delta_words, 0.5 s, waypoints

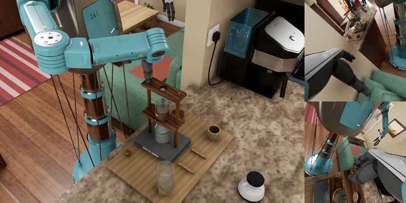R -20 611 827, 0 100 -1, -10 1 100, 17, tips 15 32 124, 21 63 125, 4 64 125. L 81 694 1531, 0 100 0, -26 0 97, 96, tips 15 12 123, 21 -106 124, 4 -106 125. Base. Camera 938, -1 66 75, 100 1 0

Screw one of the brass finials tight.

R away 3 cw 55 close 15t501509498i499494499m501495499 L right 0 B500500500
